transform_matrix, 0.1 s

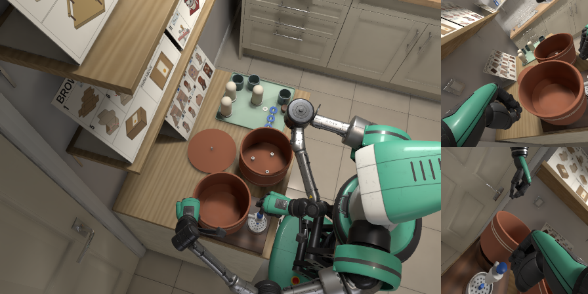R 355 65 196, 34 -1 -94, 94 -1 34, 0, tips 21 44 80, 18 48 124, 6 44 74, -10 40 66, -23 38 60. L 575 166 284, 6 -7 -100, -28 96 -8, 0, tips 15 -43 124, 24 -50 125, 6 -51 125, -10 -41 65, -21 -39 59. Base. Camera 382 484 1556, 13 -42 -90, -96 -29 0
right matrix: 0.012 0.941 0.339 0.355 1.000 -0.010 -0.008 0.065 -0.005 0.339 -0.941 0.196; gripper: 0.000; thumb: 0.021 0.044 0.080; index: 0.018 0.048 0.124; middle: 0.006 0.044 0.074; ring: -0.010 0.040 0.066; little: -0.023 0.038 0.060
left matrix: -0.958 -0.279 0.058 0.575 -0.283 0.957 -0.069 0.166 -0.036 -0.083 -0.996 0.284; gripper: 0.000; thumb: 0.015 -0.043 0.124; index: 0.024 -0.050 0.125; middle: 0.006 -0.051 0.125; ring: -0.010 -0.041 0.065; little: -0.021 -0.039 0.059
base: 0.000 0.000 0.000

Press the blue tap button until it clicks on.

right matrix: 0.012 0.941 0.338 0.355 1.000 -0.010 -0.008 0.065 -0.004 0.338 -0.941 0.196; thumb: 0.021 0.045 0.080; index: 0.017 0.048 0.124
left matrix: -0.940 -0.339 0.030 0.592 -0.340 0.940 -0.031 0.127 -0.018 -0.039 -0.999 0.260; thumb: 0.016 -0.047 0.122; index: 0.023 -0.047 0.124; middle: 0.006 -0.049 0.124; ring: -0.010 -0.041 0.062; little: -0.021 -0.040 0.057
